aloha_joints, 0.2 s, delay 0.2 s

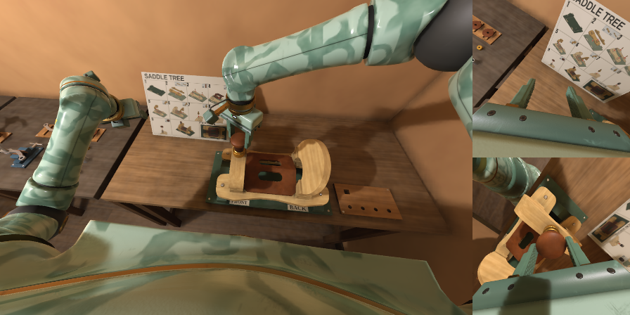R joints 110 2 -116 89 132 -78 136, 412 32 275, 0 0 -100, 57 82 0, 55. L joints 16 41 -2 122 65 -119 -101, 465 403 275, 57 23 -79, 37 -93 0, 62. Torso joints 489. Base. Camera 96 8 653, 54 6 -84, 11 -99 0
[0.272, 0.723, -0.031, 2.136, 1.134, -2.082, -1.761, 0.56, 1.912, 0.030, -2.028, 1.555, 2.303, -1.358, 2.371, 0.50, 0.489, 0.000, 0.000, 0.000]

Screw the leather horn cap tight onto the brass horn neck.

[0.271, 0.723, -0.031, 2.136, 1.134, -2.082, -1.761, 0.56, 1.902, 0.037, -2.016, 1.556, 2.295, -1.373, 2.316, 0.60, 0.489, 0.000, 0.000, 0.000]
